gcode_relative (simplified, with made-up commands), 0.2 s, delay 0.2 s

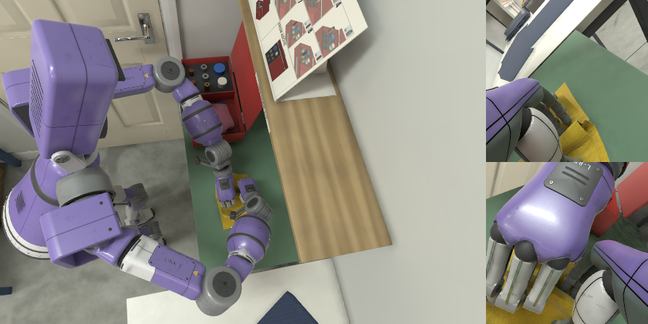R 489 -179 15, 1 1 -100, 28 96 1, 35, tips 14 17 124, 21 68 125, 4 66 125, -12 61 121. L 424 -162 15, 15 -6 -99, 28 96 -2, 38, tips 14 -17 124, 20 -78 125, 4 -63 125, -12 -62 122. Base. Camera 259 -389 1113, 24 28 -93, 89 -43 11

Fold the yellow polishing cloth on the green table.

T1 G91 G1 X0.0 Y0.0 Z0.0 A0.0 B0.0 C0.0 S22.8
T1 M100 (thumb) -0.4 0.9 0.0
T1 M100 (index) 0.0 -2.2 0.0
T1 M100 (middle) 0.0 -2.5 0.0
T1 M100 (ring) 0.0 -3.2 0.1
T2 G91 G1 X0.0 Y0.0 Z0.0 A0.0 B0.0 C0.0 S25.3
T2 M100 (thumb) -0.3 -2.2 0.1
T2 M100 (index) -0.2 1.0 0.5
T2 M100 (middle) 0.0 2.8 0.1
T2 M100 (ring) 0.0 3.8 0.1
